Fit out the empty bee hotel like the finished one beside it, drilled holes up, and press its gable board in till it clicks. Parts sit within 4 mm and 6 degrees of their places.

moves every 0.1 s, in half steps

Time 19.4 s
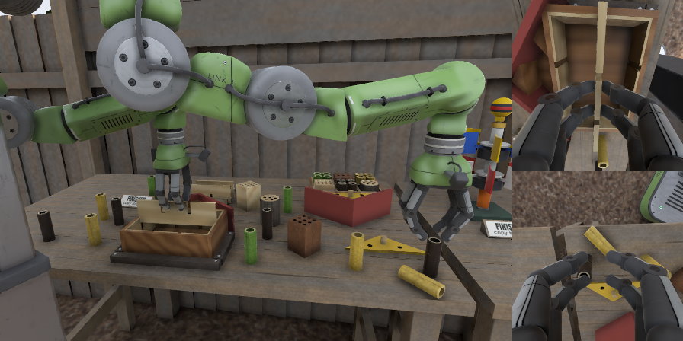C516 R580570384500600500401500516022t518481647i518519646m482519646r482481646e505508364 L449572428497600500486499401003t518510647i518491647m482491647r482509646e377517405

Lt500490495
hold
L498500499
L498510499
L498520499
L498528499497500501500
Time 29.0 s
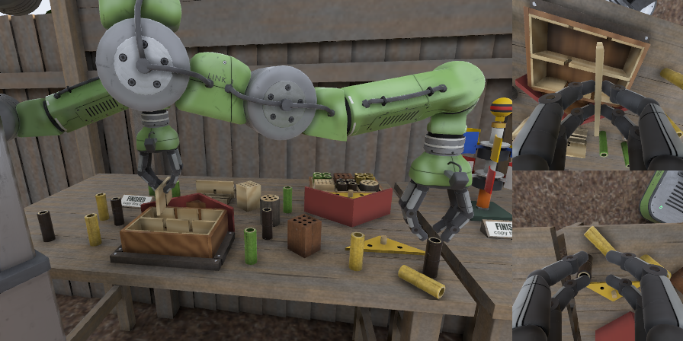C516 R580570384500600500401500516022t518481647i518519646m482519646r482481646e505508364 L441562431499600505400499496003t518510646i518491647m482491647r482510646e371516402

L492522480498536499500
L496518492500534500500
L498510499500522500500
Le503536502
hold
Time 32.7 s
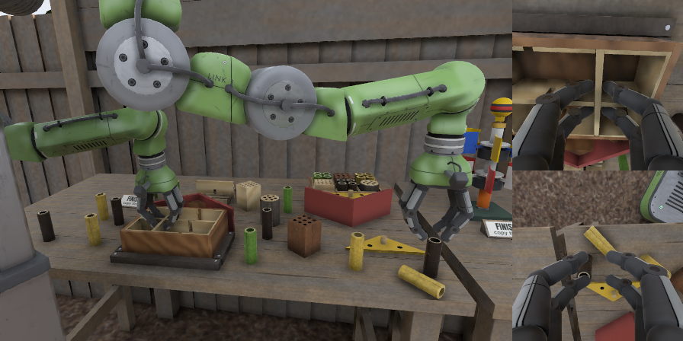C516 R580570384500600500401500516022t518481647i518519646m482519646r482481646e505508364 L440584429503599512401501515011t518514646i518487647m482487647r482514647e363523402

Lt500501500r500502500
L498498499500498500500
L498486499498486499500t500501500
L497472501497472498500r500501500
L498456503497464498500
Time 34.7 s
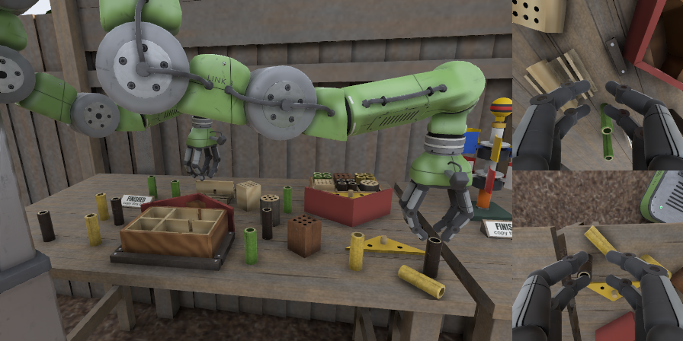C516 R580570384500600500401500516022t518481647i518519646m482519646r482481646e505508364 L456571487492600504443499418019t518517647i518483647m482483646r482517647e406517428

L524500590502464501500
L525502589504464501500
L522516575504464501500
L515530556504464501500
L508536532503464502500
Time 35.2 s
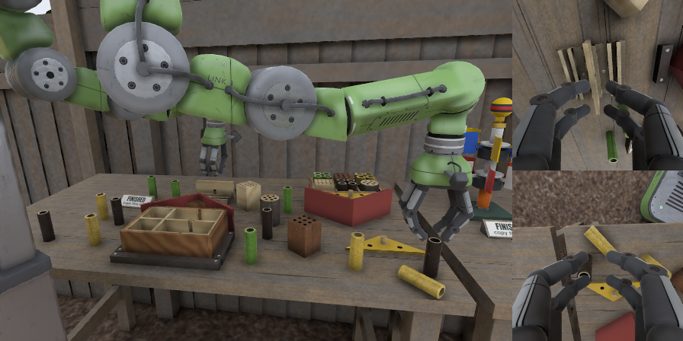C516 R580570384500600500401500516022t518481647i518519646m482519646r482481646e505508364 L461575506489599502472499404019t518517647i518483647m482483646r482517647e417510445

L503530514503466502500
L500518500503478499500
hold
hold
hold
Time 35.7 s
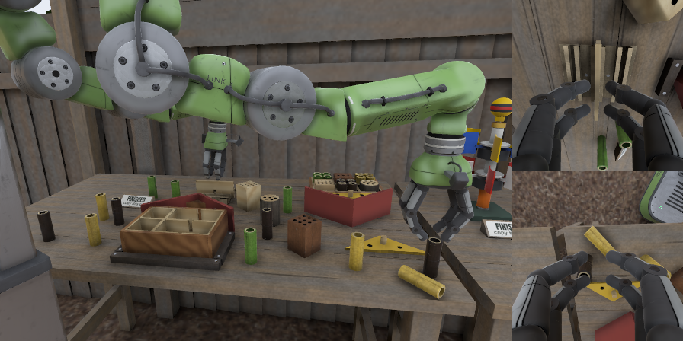C516 R580570384500600500401500516022t518481647i518519646m482519646r482481646e505508364 L462578507488599502485500401019t518517647i518483647m482483646r482517647e419510447

L498514499
L497530501t500497500i500503500m500502500r500497500
L497536501t500495500i500505500m500504500r500495500
L497532501t500495500i500505500r500495500
L498518499t500495500i500506500m500504500r500495500
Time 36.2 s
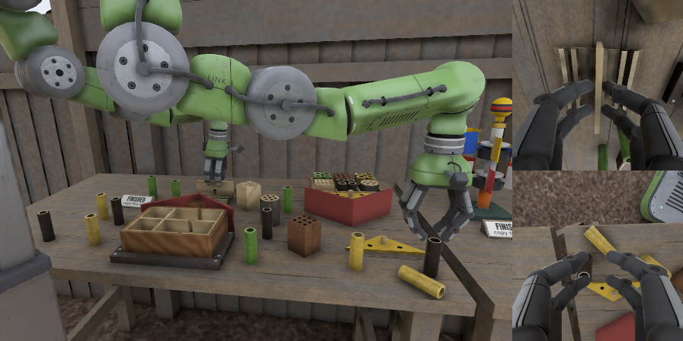C516 R580570384500600500401500516022t518481647i518519646m482519646r482481646e505508364 L462585507488599502484500401009t518512647i518487647m482486646r482512647e420511447

L497506498t500495500i500506500m500504500r500495500
L498498499t500495500i500506500m500504500r500495500
Lt500500499i500501499m500504500r500494500
Lt500497499i500505498m500503499r500496498
Lt500494497i500511495m500507497r500492496
Lt500490496i500515493m500512494r500487493
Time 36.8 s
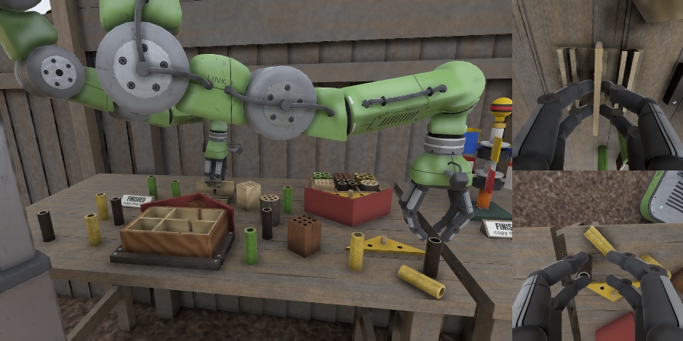C516 R580570384500600500401500516022t518481647i518519646m482519646r482481646e505508364 L462585507488599502484500401004t518509646i518490647m482489646r482509647e420512447

Li500516493m500513494
L497496498r500487494
L497486498m500512495
L498472499i500515494
L498452499
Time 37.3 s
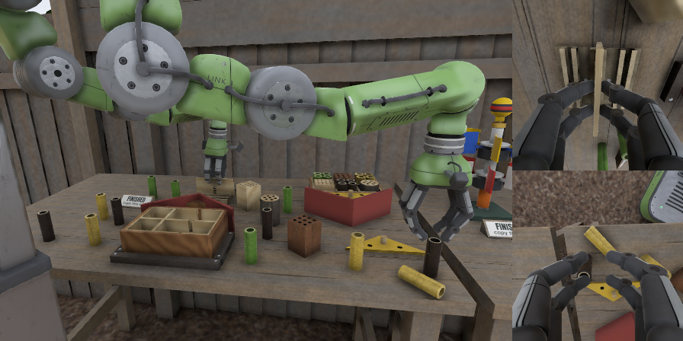C516 R580570384500600500401500516022t518481647i518519646m482519646r482481646e505508364 L462582507488599502485500401003t518509646i518490647m482490646r482508647e419511447

L498438499500504500500
L496430495498516499500
Re502498501 L496428488497530498500e494492491
L494432469497538498500
L495442451497540498500
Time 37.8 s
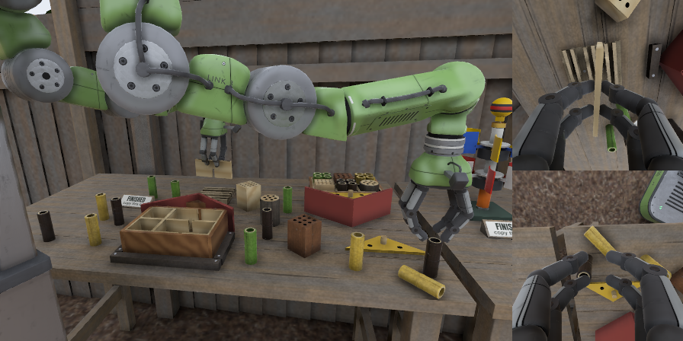C516 R580570384500600500401500516022t518481647i518519646m482519646r482481646e505508364 L462565503491599503464500407003t518509646i518490647m482490646r482508647e417509444

L492462430496540499500
L492480415496540499500
L492494408496540499500
L492498408497540498500
L490500407497540498500
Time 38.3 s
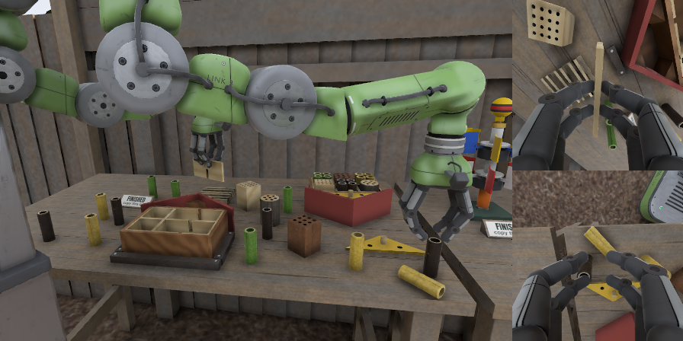C516 R580570384500600500401500516022t518481647i518519646m482519646r482481646e505508364 L460560481494600505434499425003t518509646i518490647m482490646r482508647e409512429

L491502405497540498500
L491502405496540499500
L492502408496540499500
L493502406497540498500
L491502405498540499500
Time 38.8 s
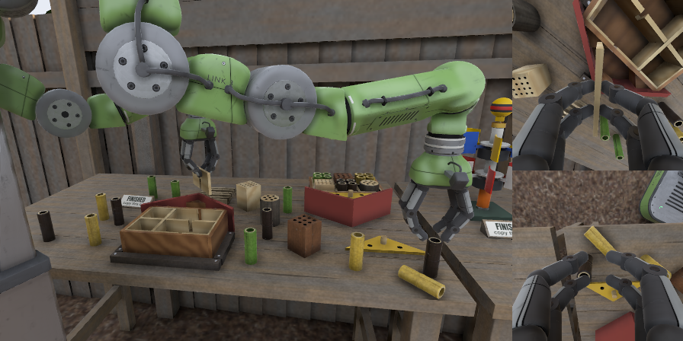C516 R580570384500600500401500516022t518481647i518519646m482519646r482481646e505508364 L459560458497600505412500453003t518509646i518491647m482490646r482508647e398515416

L491500405498540499500
L490502407498540499500
L490502407497540498500
L491502410498540499500
L492506418498540499500
